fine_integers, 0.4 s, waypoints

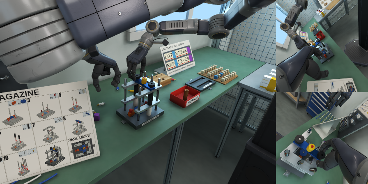R 484 -3 200, 0 -1 -100, -9 100 -1, 36, tips 15 21 124, 24 72 125, 7 72 126, -10 42 64, -22 40 58. L 368 247 281, 0 0 -100, 1 100 0, 50, tips 16 -15 124, 23 -79 125, 6 -79 125, -10 -40 66, -22 -39 60. Base. Camera -126 557 608, 62 -58 -52, -66 -75 5
48374,-281,20004,1390,-31334,153,3627,1531,2110,12440,2377,7237,12508,652,7237,12550,-1017,4158,6430,-2192,4023,5784,36783,24741,28102,-197,-31403,43,4953,1555,-1467,12385,2339,-7918,12501,603,-7922,12484,-1018,-4018,6616,-2170,-3875,5952,0,0,0

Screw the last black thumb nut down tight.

48442,8,20035,12030,-28967,-81,2578,1531,2610,12441,2377,6836,12508,652,6737,12550,-1017,4055,6594,-2134,3976,5892,36823,24833,28067,-197,-31401,55,4973,1561,-1460,12386,2337,-7938,12503,599,-7928,12480,-1026,-4032,6539,-2146,-3873,5957,3,-3,0
